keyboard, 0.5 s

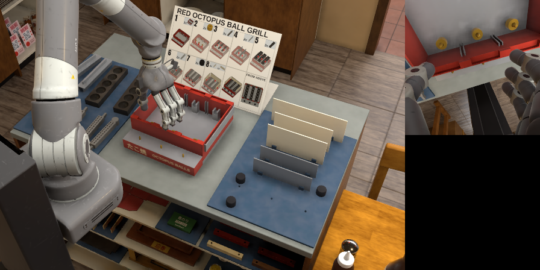R -152 1156 1222, 5 98 -18, 71 -16 -68, 115, tips 0 -74 176, 30 65 178, 0 64 178, -30 65 178. Base. Camera 2146, -1 72 70, 100 1 0

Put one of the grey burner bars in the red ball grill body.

> a95 f6 w24 i3 q7 j2 x37 thumb 0 14 0 index 0 -19 0 middle 0 -18 0 ring 0 -19 0
